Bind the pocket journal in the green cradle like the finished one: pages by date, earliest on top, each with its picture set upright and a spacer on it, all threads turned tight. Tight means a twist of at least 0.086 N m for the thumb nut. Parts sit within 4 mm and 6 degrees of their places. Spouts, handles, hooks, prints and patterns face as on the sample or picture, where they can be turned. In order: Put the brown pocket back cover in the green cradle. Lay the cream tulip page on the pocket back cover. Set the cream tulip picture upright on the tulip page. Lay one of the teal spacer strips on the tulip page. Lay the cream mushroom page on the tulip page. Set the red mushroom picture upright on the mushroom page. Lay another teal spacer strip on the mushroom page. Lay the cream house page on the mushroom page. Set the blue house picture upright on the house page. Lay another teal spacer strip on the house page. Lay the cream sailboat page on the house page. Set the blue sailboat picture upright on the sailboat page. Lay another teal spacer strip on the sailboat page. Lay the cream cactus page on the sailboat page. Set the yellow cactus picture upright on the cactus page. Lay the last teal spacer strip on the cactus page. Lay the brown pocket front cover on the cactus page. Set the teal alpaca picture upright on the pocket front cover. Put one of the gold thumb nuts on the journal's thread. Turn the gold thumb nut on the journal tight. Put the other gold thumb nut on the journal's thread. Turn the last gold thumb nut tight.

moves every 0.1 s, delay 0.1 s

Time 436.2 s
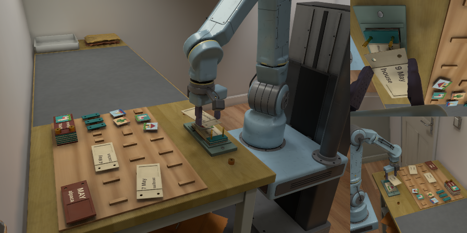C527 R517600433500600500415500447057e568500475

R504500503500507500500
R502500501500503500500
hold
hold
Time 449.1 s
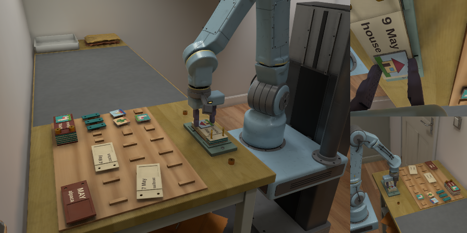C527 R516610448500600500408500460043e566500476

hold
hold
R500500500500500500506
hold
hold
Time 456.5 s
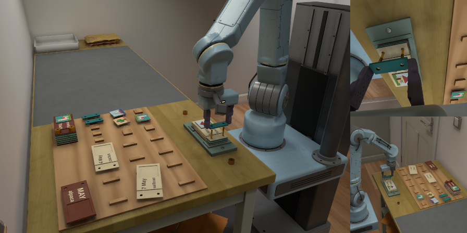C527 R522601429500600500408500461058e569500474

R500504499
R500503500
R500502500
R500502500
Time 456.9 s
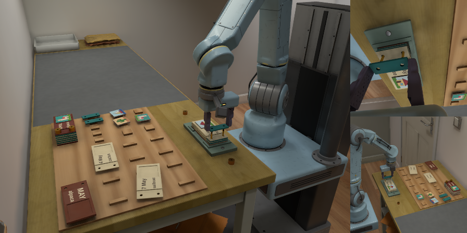C527 R522603429500600500408500461058e568500473

hold
R500502500
R500504500
R500505500
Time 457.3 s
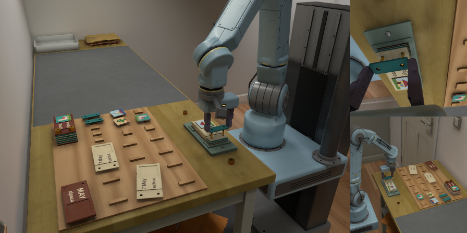C527 R522604429500600500408500461058e568500473

R500505500
R500504500
R500503500
R500502500
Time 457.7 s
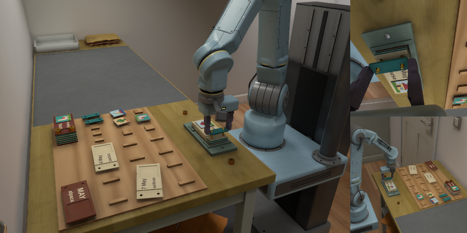C527 R522606429500600500408500461058e567500472

R500502500
R500503500
R500504500
R500505500
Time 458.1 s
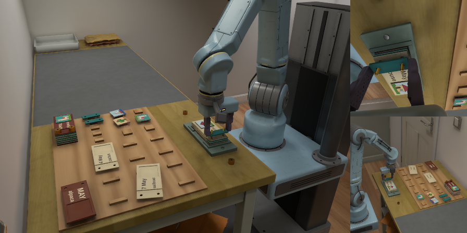C527 R522607429500600500408500461058e566501471

R500505500
R500505500
R500506500
R500505500
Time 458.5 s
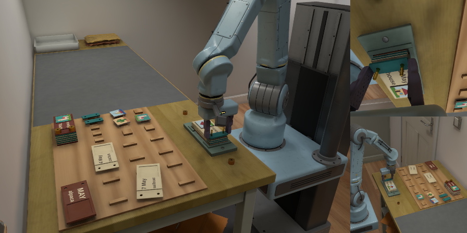C527 R522609429500600500408500461058e565501469

hold
hold
R500501500500500500510
R500501500500500500507
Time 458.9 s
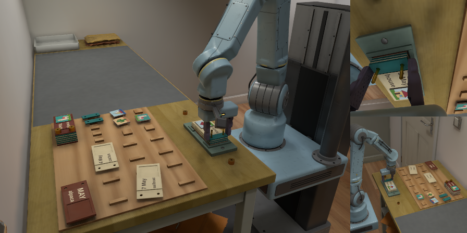C527 R522610429500600500408500461058e565501469

hold
hold
R500496500
R499490500
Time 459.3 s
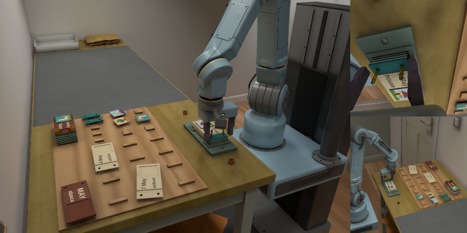C527 R522610429500600500408500461065e565501469

R498482500
R499475499
R497477496
R492488491500501500500
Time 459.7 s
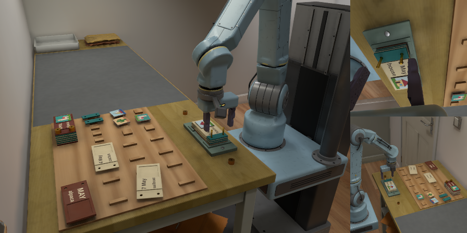C527 R521600428500600500408500461065e569500474

R482497481500503500500
R472499470500505500500
R464500462500507500500
R459500457500507500500
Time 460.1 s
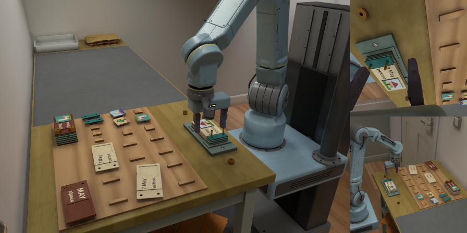C527 R513599419500600500406500466065e564502467

R457501455500507500500
R457503454500508500500
R457508454499508501500
R457514455499507501500
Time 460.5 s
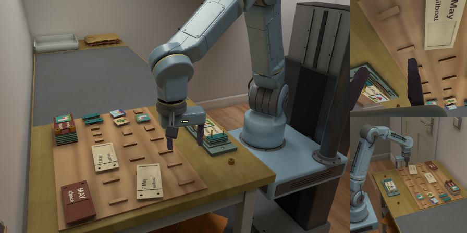C527 R495600399500600501403501477065e551510449

R461517459500506500500
R467518465500506500500
R477514475499504501500
R486509486499502501500
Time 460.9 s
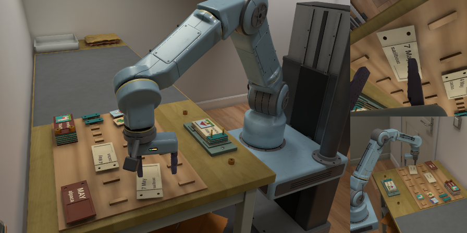C527 R478608381500600500401500487065e536526431

R493504493
R497502497
R499501498
R499500499500501500500
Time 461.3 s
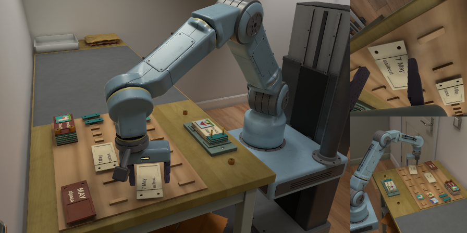C527 R477609379500600500401500487065e535528429

R500500500
R500500501500500500500
hold
R500502500
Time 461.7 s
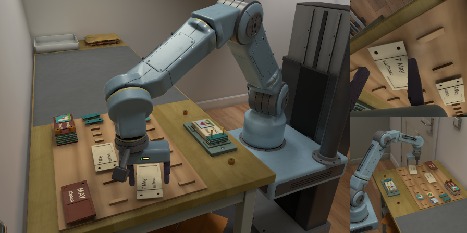C527 R476610379500600500401500488065e534528429

R501506500
R501509500
R500510500
R500509500
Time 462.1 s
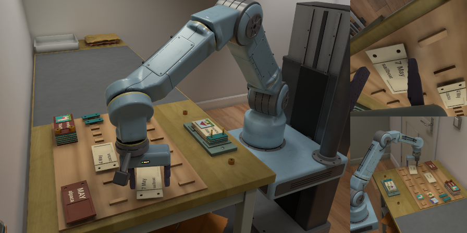C527 R477612379500600500401500488065e534529428

R500506500
R500503500500500500490
hold
hold
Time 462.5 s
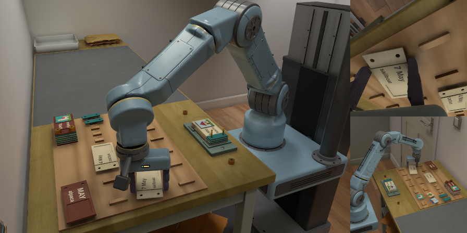C527 R477614379500600500401500488058e534529428

R500500500500500500495
R500497500
R501490501
R504479505500499500500
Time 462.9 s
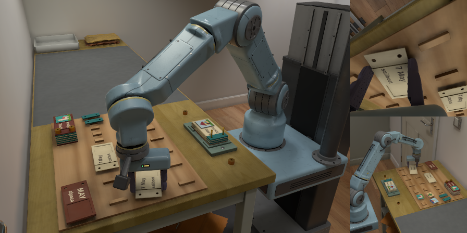C527 R477614379500600500401500488057e534529428

R509467512500498500500
R518466523500497500500
R528476535500495500500
R535487544500494500500
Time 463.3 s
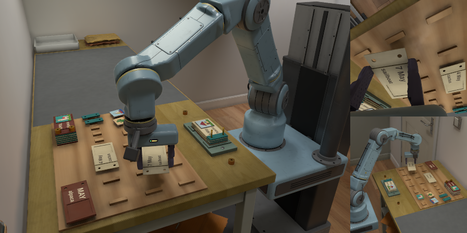C527 R482601387500600500401500484057e539522434

R538495548501493499500
R540500549501493499500
R540501550501493500500
R540501550500492500500
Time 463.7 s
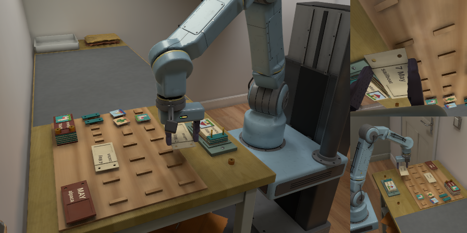C527 R499599407500600500403500474057e552508451

R539502550500492499500
R537502546501493499500
R530502538501495500500
R522502527500496500500
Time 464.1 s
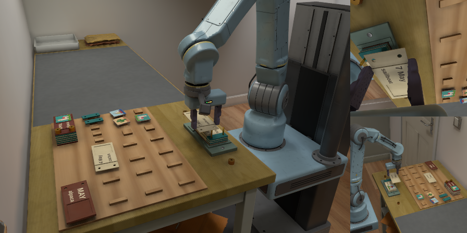C527 R516600430500600500407500463057e567500473

R513501517
R507501508
R503501504501500500500
hold
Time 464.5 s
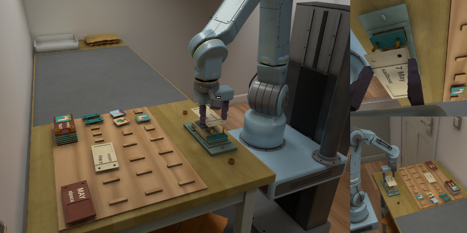C527 R520600434500600500408500461057e570500477

hold
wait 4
R500500499500499500500
R501501498
R502502497
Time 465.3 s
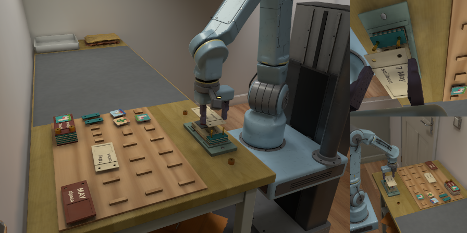C527 R520600434500600500408500460057e570500477

R502503497
R502503496500499500500
R502503496
R501503497
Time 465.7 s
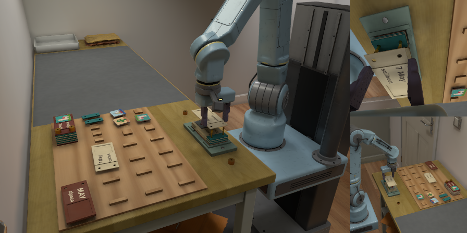C527 R521601433500600500408500460057e569500476

R500504499
R500503500
R500502500
R500502500
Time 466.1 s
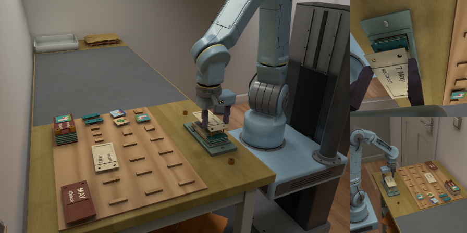C527 R521603432500600500409500459057e569500475

R500502500
R500502500
R500504500
R500505500
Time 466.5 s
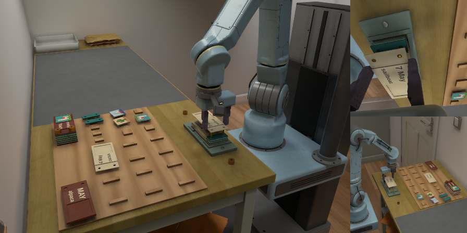C527 R521603432500600500409500460057e568500474

R500505500
R500504500
R500503500
R500502500
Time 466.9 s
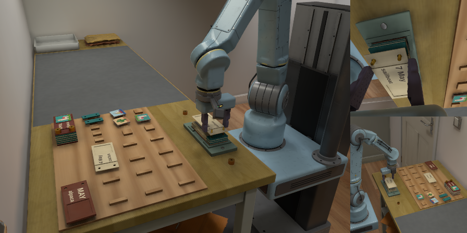C527 R521606432500600500409500460057e567500473

R500502500
R500502500
R500503500
R500504500
